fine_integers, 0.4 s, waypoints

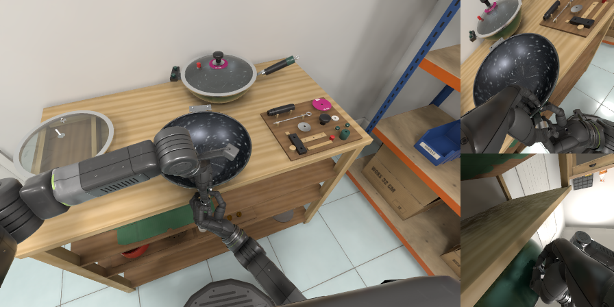R 389 4 59, 79 -2 61, 3 100 -1, 0, tips 18 36 106, 19 55 107, 6 44 68, -9 41 61, -21 40 55. L 367 -1 84, -36 -6 -93, -93 16 34, 49, tips 15 -17 124, 21 -78 125, 4 -83 125, -12 -75 122, -28 -90 109. Base. Head -10 52. Camera 65 -12 630, 60 -11 -79, -17 -98 0
38868,401,5854,7,9180,-338,0,1784,3563,10567,1877,5483,10740,611,4393,6813,-949,4097,6066,-2106,4036,5492,36717,-147,8350,18310,-21366,-2724,4861,1492,-1701,12414,2111,-7789,12517,351,-8334,12505,-1232,-7520,12156,-2789,-9032,10887,0,0,0,-1736,9088

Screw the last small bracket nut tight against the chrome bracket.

38887,401,5884,5,9180,-338,269,1484,3365,10553,2178,5955,10802,613,4391,7129,-946,4095,6383,-2125,4032,5792,36685,-126,8265,18296,-21346,-2744,3382,1517,-2482,12345,2105,-7305,12490,343,-8030,12464,-1231,-7460,12162,-2779,-9049,10896,-4,14,1,-1738,9087
